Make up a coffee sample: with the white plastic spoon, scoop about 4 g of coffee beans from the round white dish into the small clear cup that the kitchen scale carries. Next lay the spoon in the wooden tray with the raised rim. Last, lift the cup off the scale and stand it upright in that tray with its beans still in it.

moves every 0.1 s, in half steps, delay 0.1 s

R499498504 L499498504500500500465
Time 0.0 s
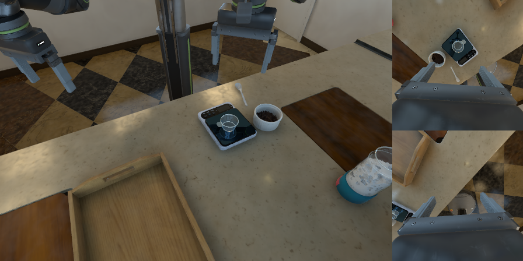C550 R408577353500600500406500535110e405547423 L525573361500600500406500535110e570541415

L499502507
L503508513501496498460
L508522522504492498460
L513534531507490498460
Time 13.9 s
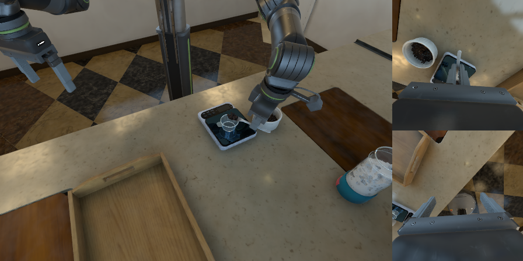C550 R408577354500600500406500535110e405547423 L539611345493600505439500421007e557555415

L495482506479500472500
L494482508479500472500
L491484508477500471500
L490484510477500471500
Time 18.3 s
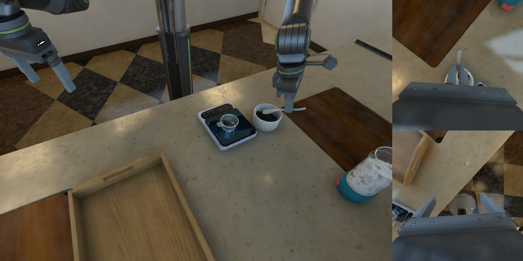C550 R408577353500600500406500535110e405547423 L570616363524596487451501413007e576547440

L490520510
L490512510502500504500
L491506508504500508500
L496502505507500514500
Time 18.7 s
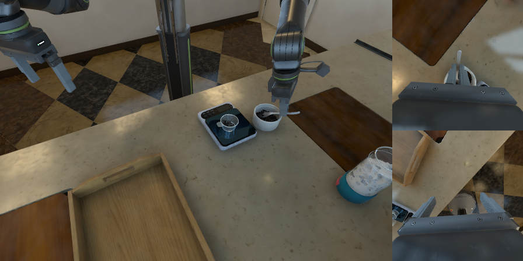C550 R408577354500600500406500535110e405547423 L568619365521597489450500413007e574549440

L502500501512500520500
L504500498514500524500
L504498498514500524500
L506498499514500524500
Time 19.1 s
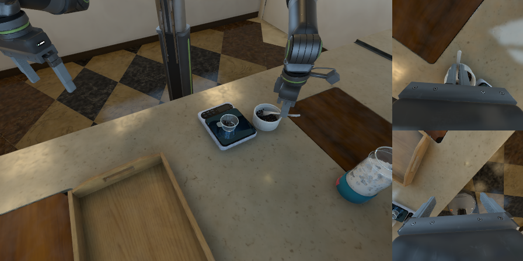C550 R408577353500600500406500535110e405547423 L569620364504600499450501413007e576546436

L506498499515500525500
L507498498515500525500
L508500496515500525500
L510500498514500524500
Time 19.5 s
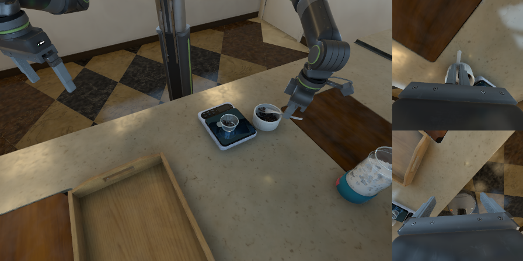C550 R408577354500600500406500535110e405547423 L570621363484598510450501413007e573545428

L510498498514500524500
L507496498514500524500
L504496498514500521500
L501494498510500516500
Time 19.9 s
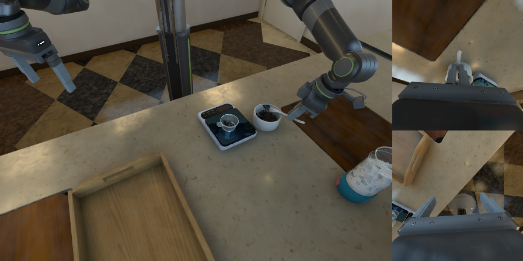C550 R408577353500600500406500535110e405547423 L572621362466592520450501413007e567545416

L494492501508500512500
L484486497503502505500
L472480493498504499500
L462476487498504496500
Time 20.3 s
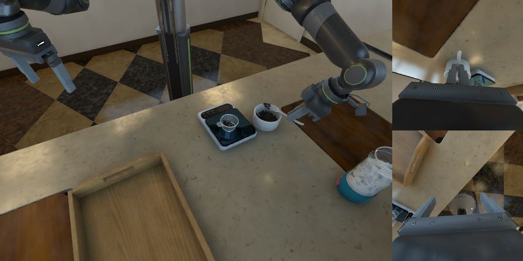C550 R408577353500600500406500535110e405547423 L569618360462589524449501414007e565545412

L453476482497504495500
L447476477497506495500
L445480476497506495500
L443484474495506493500
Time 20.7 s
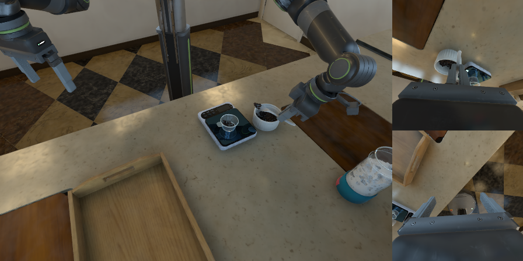C550 R408577354500600500406500535110e405547423 L559614354467591523445502416007e564546412

L442488476494508495500
L444492477495508496500
R499498504 L447496477497506495500
L451500478497504495500
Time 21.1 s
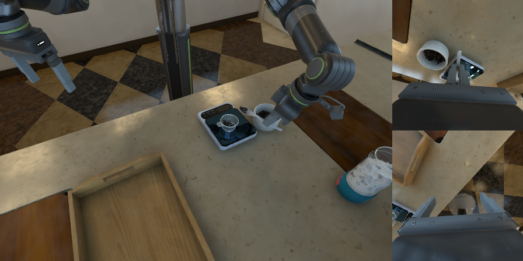C550 R408577353500600500406500535110e405547423 L546613348472593522441501419007e558550409

L457502483495504496500
L470502489497504497500
L483500496497502497500
L490498500
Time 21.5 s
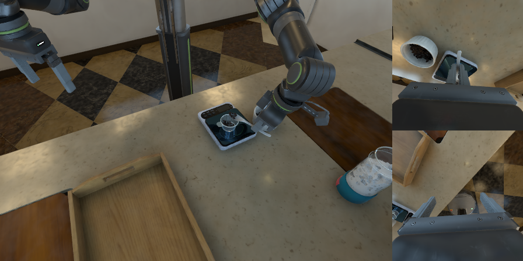C550 R408577353500600500406500535110e405547423 L540614345475594521439501421007e554552407

hold
hold
hold
hold
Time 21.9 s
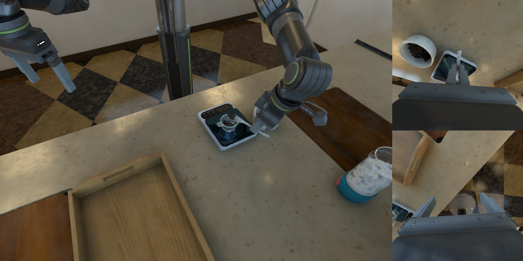C550 R408577353500600500406500535110e405547423 L539614345475595520439501421007e554552407

L499494504498500496500
L499492504492502491500
L500490503487502484500
L502486504482500478500
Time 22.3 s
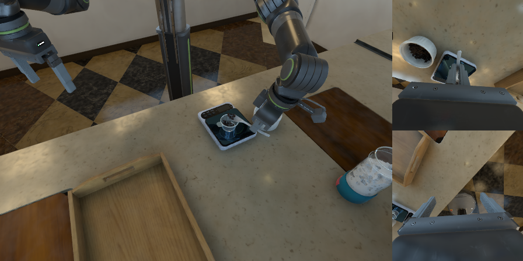C550 R408577353500600500406500535110e405547423 L539613345482597515438501421007e555553410

L499484504479500475500
L498484506479500475500
L495484506480500474500
L495484506479500472500
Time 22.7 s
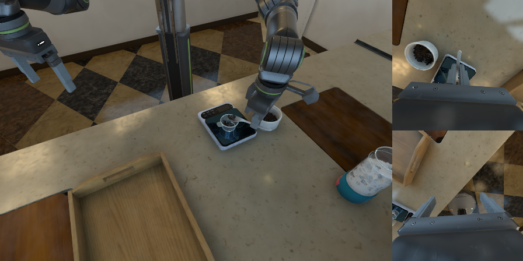C550 R408577354500600500406500535110e405547423 L539610345501600500438500421007e557556417

L492482506479500472500
L491482508480500474500
L492484509479500475500
L492486509481500476500
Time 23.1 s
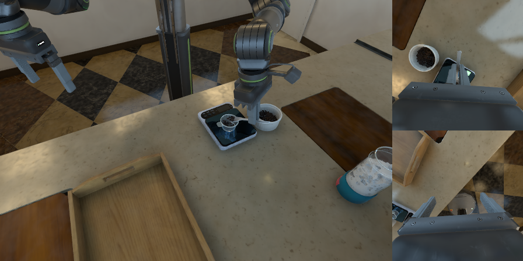C550 R408577353500600500406500535110e405547423 L538606346521596483438500421007e555562423

L494488508486500483500
L495492506492500488500
L497494503
L499496502498500499500
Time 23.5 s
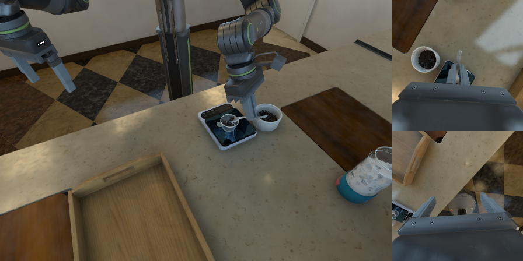C550 R408577354500600500406500535110e405547423 L537605347530592477438500421007e551566426

hold
hold
hold
hold
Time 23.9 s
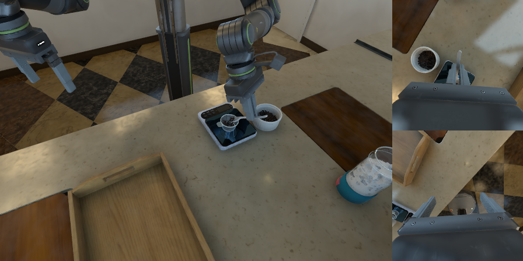C550 R408577353500600500406500535110e405547423 L537604347530592476438500421007e551566426

hold
L496496505497500495500
L495494506492500491500
L494492508489500486500
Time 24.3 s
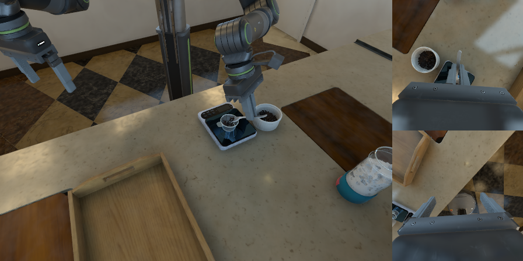C550 R408577353500600500406500535110e405547423 L536604347533591474438500421007e550567427

L492492509487500481500
L492492509489500486500
L495494506492500491500
L497496503
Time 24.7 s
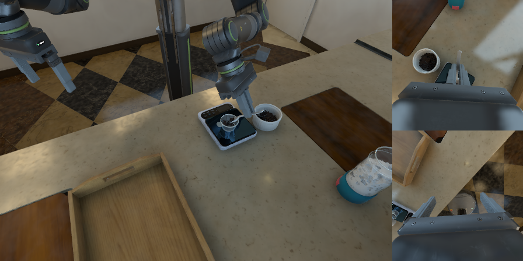C550 R408577354500600500406500535110e405547423 L535603349542584467438500421007e544572431

hold
hold
hold
L499498502503500503500
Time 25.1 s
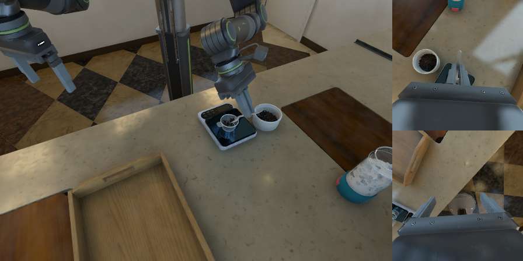C550 R408577353500600500406500535110e405547423 L535603348542584466438500421007e544572431

L500500500506500508500
L505504497511500514500
L509506495516500521500
L509508495520500526500
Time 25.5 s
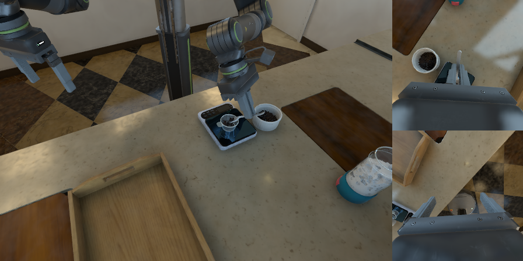C550 R408577353500600500406500535110e405547423 L536604347534591474438500421007e549567427

L509508495521500528500
L507508495520500526500
L505510497520500526500
L504510498520500526500
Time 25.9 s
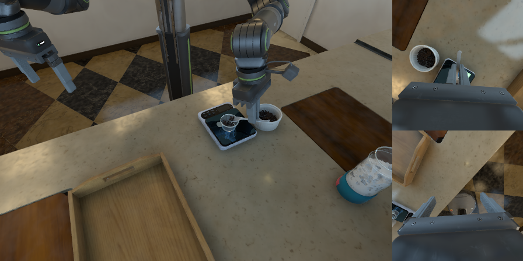C550 R408577353500600500406500535110e405547423 L538607346514598489438500421007e556559420

L504510498520500526500
L504510498521500525500
L503512500521500525500
L502512501520500526500
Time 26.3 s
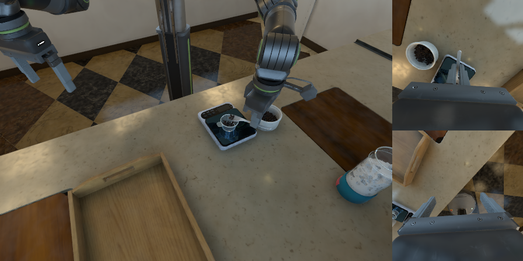C550 R408577353500600500406500535110e405547423 L539610345494600506438501421007e557555414

L500512503520500526500
L501510506519500524500
L504508508518500522500
L511506514513500516500
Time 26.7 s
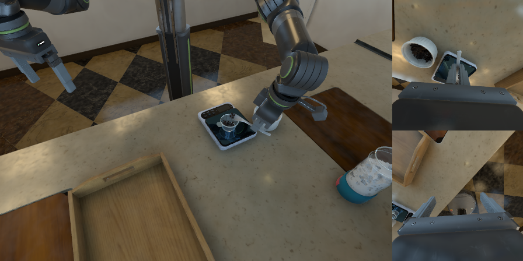C550 R408577353500600500406500535110e405547423 L540613345475595520438501421007e554552407

L522504521508500509500
L530500527
L534496528
L526496522
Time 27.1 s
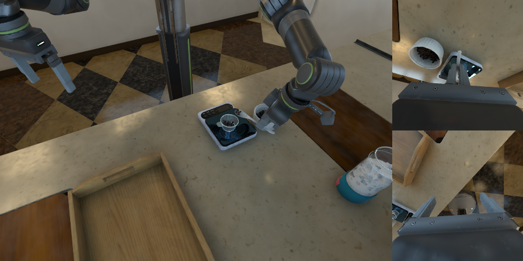C550 R408577353500600500406500535110e405547423 L546614350471593524438501421007e558550409

L516498515
hold
hold
L497496503
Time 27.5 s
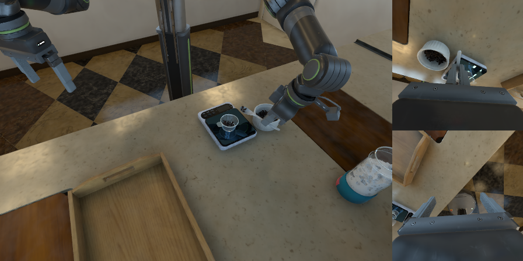C550 R408578353500600500406500535110e405547423 L548614351471593524438501421007e560550411

hold
hold
L509498505
L522500508
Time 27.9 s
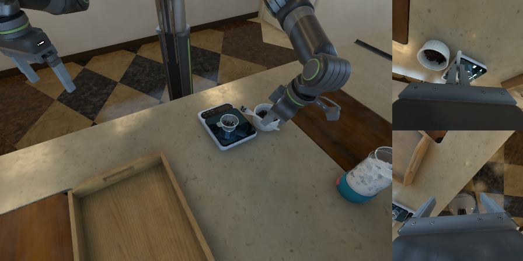C550 R408577353500600500406500535110e405547423 L549614351471593524438501421007e560549411

L539500509498500499500
L554502513497498497500
L563502515495500496500
L564504516495500496500
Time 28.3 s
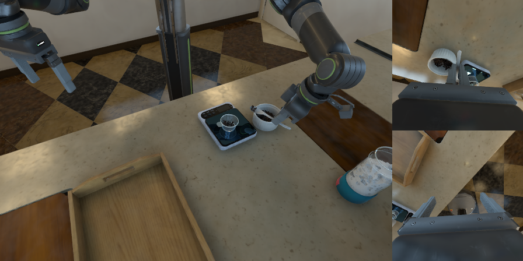C550 R408577353500600500406500535110e405547423 L560615353472594522438500421007e564546412

L560500513495500496500
L551498511494500492500
L536494509489500486500
L519492508484500479500
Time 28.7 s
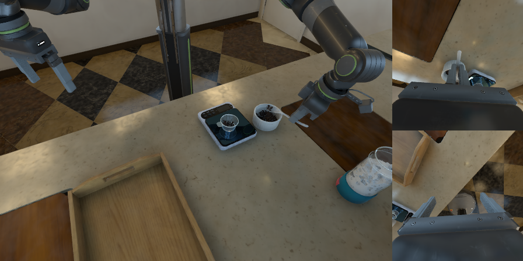C550 R408578353500600500406500535110e405547423 L572615355478596517438500421007e568544416

L508486506481500476500
L498484506479498475500
L495484506479498475500
L495486506479500475500
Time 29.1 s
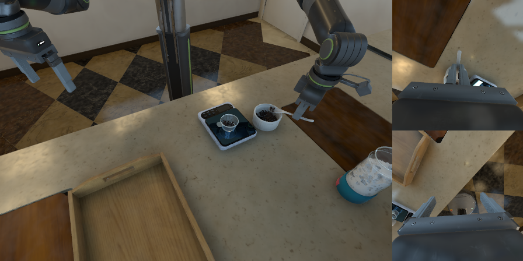C550 R408577354500600500406500535110e405547423 L573612356497600502439500421007e576541427

L495486506480500474500
L492484506480500474500
L491484508479500475500
L491486511477500474500
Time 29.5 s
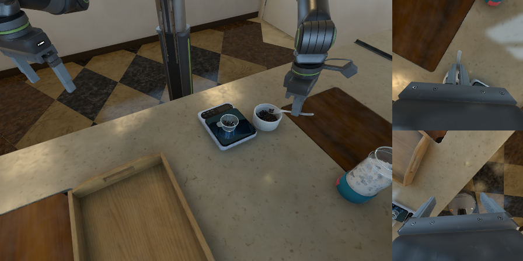C550 R408577353500600500406500535110e405547423 L571610357517598486439500421007e579541435

L491486511479500472500
L488486511480500474500
L488488511480500474500
L488488511479500472500
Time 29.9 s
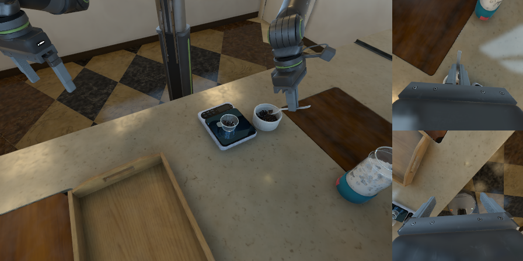C550 R408577354500600500406500535110e405547423 L569607359536589471439499421007e577546442

L487488513477500474500
L486488514479500475500
L484488513480498474500
L484488513479498472500
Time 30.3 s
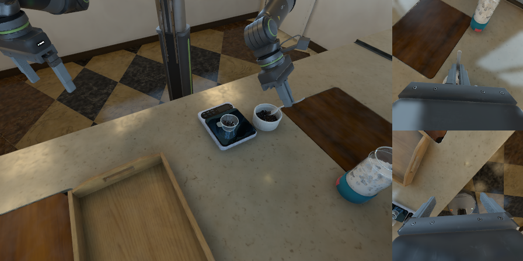C550 R408577354500600500406500535110e405547423 L566605361552574458439499421007e570557449

L484490513479500472500
L485490516479500472500
L485492516480500474500
L484492513481500476500
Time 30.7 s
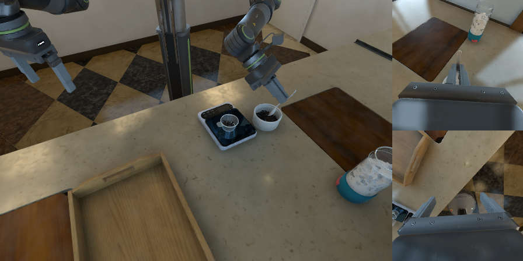C550 R408577353500600500406500535110e405547423 L563603364566555448439499421007e557568459

L488494511486500483500
L492496509492500488500
hold
hold
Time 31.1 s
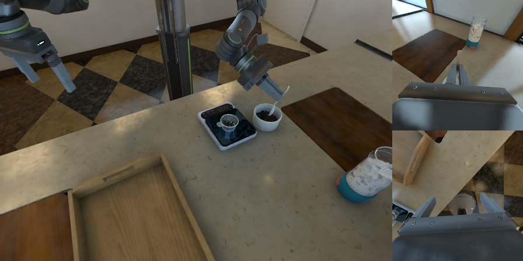C550 R408577354500600500406500535110e405547423 L561603365570545445439499421007e550572463

L499498502
hold
hold
L502494501502500504500
L505490497505500509500
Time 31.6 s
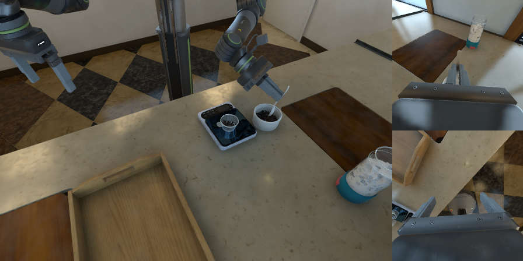C550 R408577353500600500406500535110e405547423 L561602365570546445439499421007e551572462

L512486492513500516500
L514484489518500522500
L514482489521502528500
L512482489523502526500
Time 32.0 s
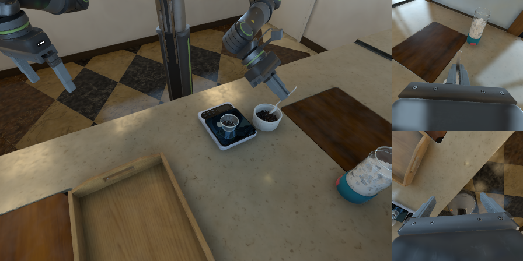C550 R408577353500600500406500535110e405547423 L564600362561563451438499421007e565562454

L503484487522504521500
L491488485523510513500
L477492484522518502500
L462494480521524494500
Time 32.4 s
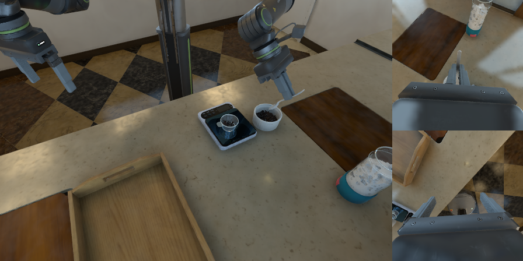C550 R408577353500600500406500535110e405547423 L563597358551576459432506427007e572554444

L455496479519528490500
L454498478520530488500
L455498476520530488500
L454498478520532488500
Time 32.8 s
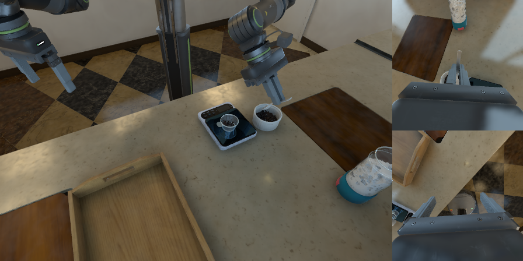C550 R408577353500600500406500535110e405547423 L553597352548578460419522446007e563561438

L454498478520532488500
L454498478520532488500
L452498476519534490500
L452498476519536490500
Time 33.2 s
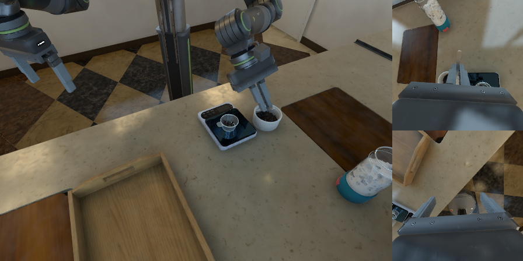C550 R408577353500600500406500535110e405547423 L543597347545580460411536473007e553567432

L452500476520536488500
L452500476520536488500
L452498476519536490500
L452498476519538490500
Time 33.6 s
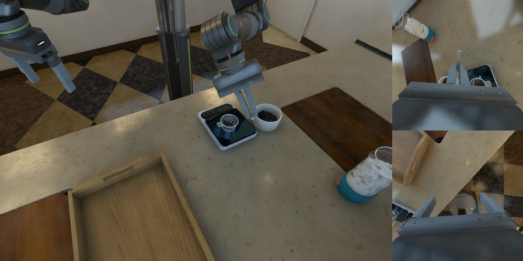C550 R408577353500600500406500535110e405547423 L532598341541583461411546504007e542571425

L452500476519538490500
L452500479519538490500
L452500479516540490500
L452500476516540490500
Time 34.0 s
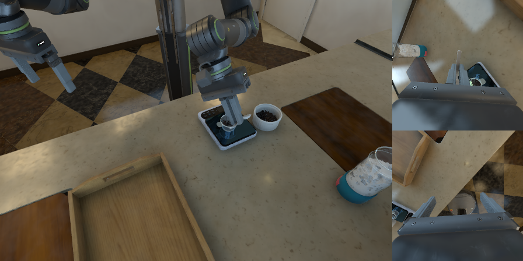C550 R408577353500600500406500535110e405547423 L522598335536585461421550536007e533572420

L454502478516540490500
L454500478516540490500
L455500479515540491500
L455500479515540491500
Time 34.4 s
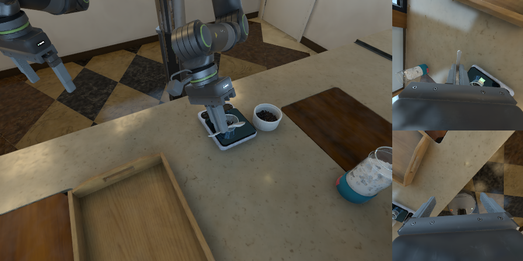C550 R408577353500600500406500535110e405547423 L512599329530587462441548564007e525572414

L455502479513542490500
L455502479513542490500
L455502479513542490500
L457502480510542490500
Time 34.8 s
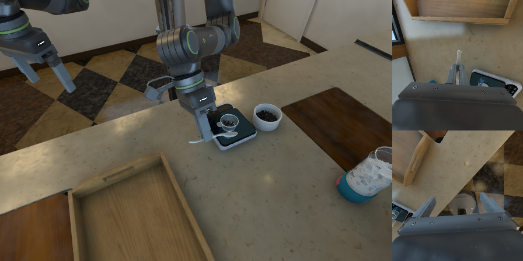C550 R408577353500600500406500535110e405547423 L502600324525589463469544584007e517571409

L457504480510542490500
L457502480510542490500
L458502481510540490500
L458502481508540491500
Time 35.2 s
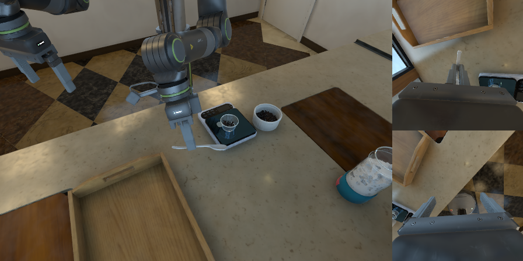C550 R408577353500600500406500535110e405547423 L493601319520591464500537593007e510569405

L458502481508542491500
L460504483508542491500
L460502483508542491500
L460502483508540491500
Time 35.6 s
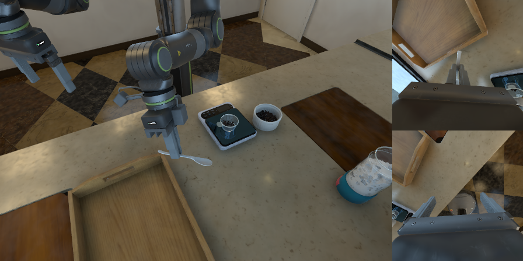C550 R408577353500600500406500535110e405547423 L484603314515592464533530590007e504567401

L460502483506540492500
L461504481505542491500
L463504482505542491500
L464502484505540491500
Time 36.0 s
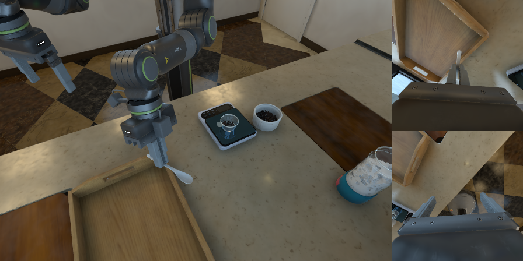C550 R408577353500600500406500535110e405547423 L476604310510593465561522576007e499563396

L463502485503540490500
L461504484503540490500
L464502484503540490500
L466502485502540491500
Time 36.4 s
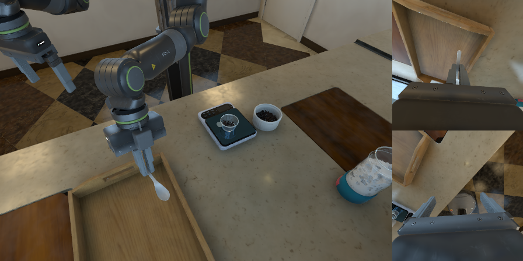C550 R408577353500600500406500535110e405547423 L468605305506593465583514554007e493558392

L466504485502538491500
L466502485502538491500
L467502486502538491500
L469502487502536491500
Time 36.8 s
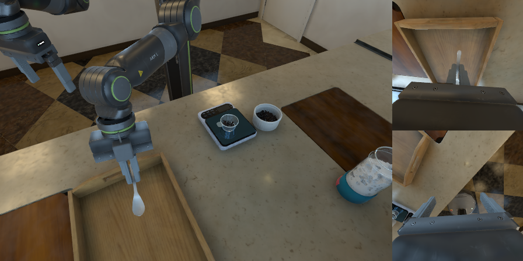C550 R408577353500600500406500535110e405547423 L460607301502594466596507527007e488553388

L469502487502536491500
L470500489499534492500
L478500492499524494500
L487498497501516496500
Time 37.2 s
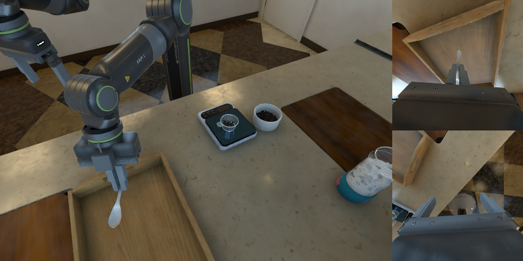C550 R408577353500600500406500535110e405547423 L454608297500594466600501503007e483546384

hold
hold
hold
hold
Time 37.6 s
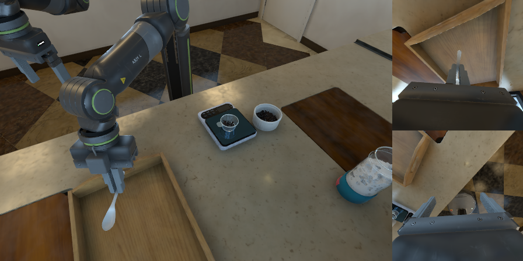C550 R408577353500600500406500535110e405547423 L453608297500594467600500500007e482544383

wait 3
R499502504 L501500508
R499516504e494512495 L501512508e497508495
R499532504e494528495 L499530507e495524493
R497544503e494538495 L499544504e494528492
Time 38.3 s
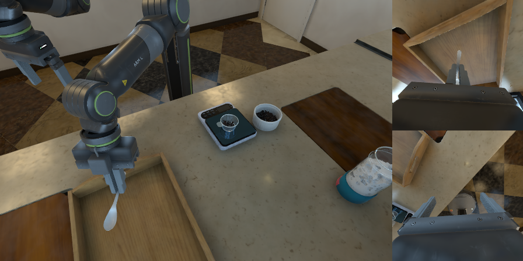C550 R408582354500600500406500535110e405551423 L454612298500594467600500500007e482548383

R499550502e495540496 L500548503e492526491
R499550504e495540496 L501546506e494528492
R499542504e495536496 L499538507e495530493
R499530504e495532493 L499528507e497532495
